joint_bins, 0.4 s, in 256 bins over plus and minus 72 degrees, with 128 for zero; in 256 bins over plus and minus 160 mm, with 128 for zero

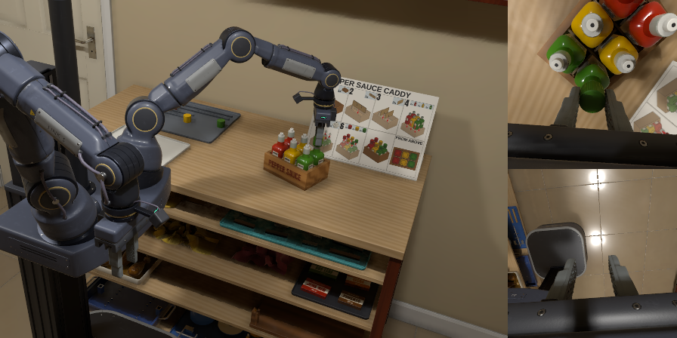R joints -49 2 -61 111 -20 65 -4, 350 -331 241, 0 0 -100, 0 -100 0, 40. L joints 32 42 -10 55 -10 71 164, 492 573 148, 0 0 -100, -34 94 0, 30. Torso joints 585. Base. Camera 857 -1023 962, -30 81 -50, 92 38 7

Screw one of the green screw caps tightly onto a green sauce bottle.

128 128 128 128 128 128 128 93 134 128 142 128 118 129 52 1 128 128 128 128
